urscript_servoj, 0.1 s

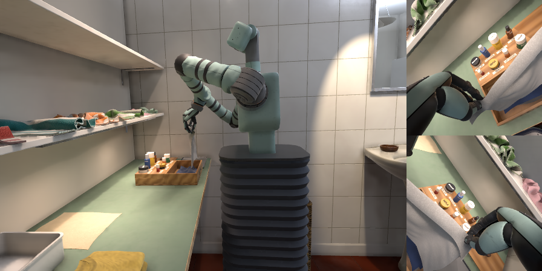R joints 12 55 15 130 106 -121 57, 373 -345 295, -7 -2 -100, 96 28 -7, 0, tips 16 40 102, 18 49 106, 4 43 103. L joints 121 4 -94 91 119 -91 153, 321 -163 280, -20 -5 -98, -94 -26 20, 0, tips 12 -41 101, 20 -47 105, 2 -48 105. Torso joints 342. Base. Camera 70 1153 438, 14 -98 -14, -99 -14 -4
servoj([0.2101, 0.9648, 0.2570, 2.2643, 1.8468, -2.1178, 0.9963]) # right
rq_move(255) # right
set_thumb([0.016, 0.040, 0.102]) # right
set_index([0.018, 0.049, 0.106]) # right
set_middle([0.004, 0.043, 0.103]) # right
servoj([2.1187, 0.0702, -1.6353, 1.5881, 2.0836, -1.5964, 2.6730]) # left
rq_move(255) # left
set_thumb([0.012, -0.041, 0.101]) # left
set_index([0.020, -0.047, 0.105]) # left
set_middle([0.002, -0.048, 0.105]) # left
set_torso([0.342])
set_base([0.000, 0.000, 0.0000])

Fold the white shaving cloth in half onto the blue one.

set_thumb([0.017, 0.063, 0.088]) # right
set_index([0.016, 0.026, 0.094]) # right
set_middle([0.004, 0.037, 0.100]) # right
servoj([2.1187, 0.0707, -1.6356, 1.5890, 2.0839, -1.5965, 2.6730]) # left
set_thumb([0.016, -0.062, 0.089]) # left
set_index([0.016, -0.029, 0.095]) # left
set_middle([0.004, -0.037, 0.099]) # left
